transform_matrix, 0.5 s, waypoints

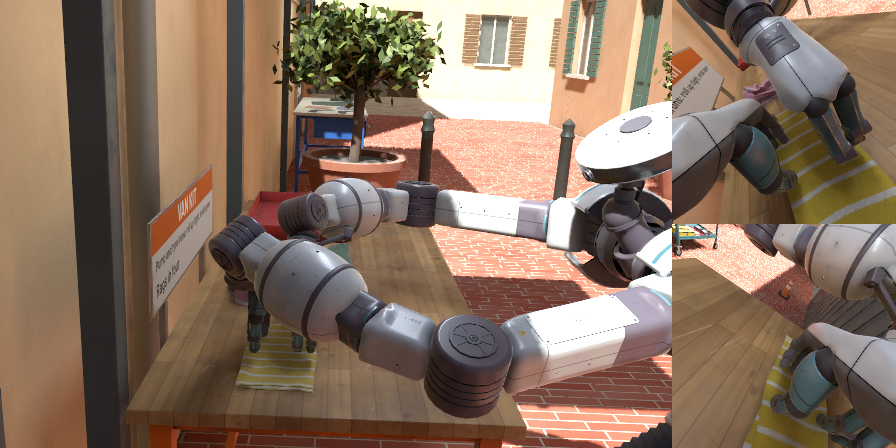R 789 31 891, 0 1 -100, 1 100 1, 51, tips 21 22 153, 30 94 155, 6 94 155. L 888 38 891, 1 0 -100, 1 100 0, 51, tips 21 -22 153, 30 -94 155, 5 -94 155. Base. Camera 758 1289 1459, -1 -97 -26, -100 0 4
right matrix: -1.000 0.011 -0.002 0.789 0.011 1.000 0.011 0.031 0.003 0.011 -1.000 0.891; gripper: 0.051; thumb: 0.021 0.022 0.153; index: 0.030 0.094 0.155; middle: 0.006 0.094 0.155
left matrix: -1.000 0.012 0.006 0.888 0.012 1.000 -0.001 0.038 -0.006 -0.001 -1.000 0.891; gripper: 0.051; thumb: 0.021 -0.022 0.153; index: 0.030 -0.094 0.155; middle: 0.005 -0.094 0.155
base: 0.000 0.000 0.000

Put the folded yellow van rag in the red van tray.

right matrix: -1.000 0.011 -0.001 0.789 0.011 1.000 0.012 0.034 0.001 0.012 -1.000 0.873; gripper: 0.052
left matrix: -1.000 0.012 0.007 0.888 0.012 1.000 -0.003 0.034 -0.007 -0.003 -1.000 0.874; gripper: 0.052; middle: 0.006 -0.094 0.155
